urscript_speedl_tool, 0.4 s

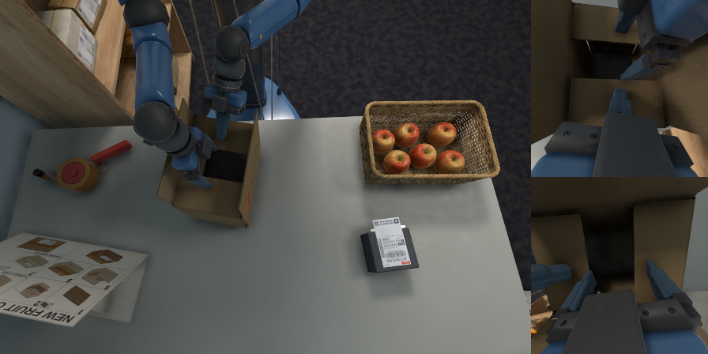R -170 675 243, 22 97 -4, -6 -3 -100, 93. L -138 671 333, -22 77 -61, -94 -1 33, 0. Base. Camera 879, -3 95 30, 100 3 0

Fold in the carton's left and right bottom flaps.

speedl(in_tool([0.000, 0.001, 0.001, 0.00, 0.00, 0.00]), a=5) # right
rq_move(0) # right
speedl(in_tool([0.001, 0.000, 0.001, 0.00, 0.00, 0.00]), a=5) # left
rq_move(254) # left
set_base([0.000, 0.000, 0.000])
